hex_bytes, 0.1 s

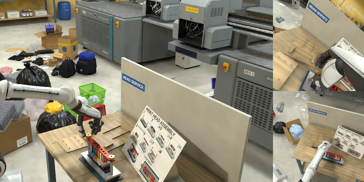R -233 905 1560, 0 100 -1, 81 0 58, 42, tips 20 33 177, 34 96 178, 9 96 178, -14 57 94, -31 55 84. Base. Camera 1055, 1 39 92, 100 -3 0

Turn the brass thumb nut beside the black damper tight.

7AB74A7FF800800800BAC800800800800800800800800800800800800800800800800800800
